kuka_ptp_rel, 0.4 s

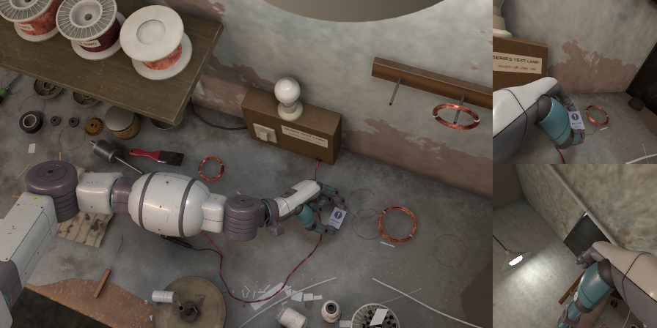R joints 84 38 -18 115 -94 60 -100, 609 -64 792, -10 98 -17, 97 13 21, 119, tips 21 -14 152, 30 130 154, 6 130 155. L joints 12 56 -4 103 11 -44 111, 695 565 85, 65 -29 -70, -45 -89 -5, 25, tips 22 -26 153, 22 -88 154, 9 -56 78. Torso joints 517. Camera 669 187 1417, -13 37 -92, 99 0 -14

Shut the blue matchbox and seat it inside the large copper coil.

R: PTP_REL {A1 -0.10, A2 0.08, A3 0.09, A4 0.14, A5 0.04, A6 -0.01, A7 0.05}
L: PTP_REL {A1 18.08, A2 -3.22, A3 -11.14, A4 -13.15, A5 6.97, A6 1.85, A7 -8.61}
L: GRIP(10.6)
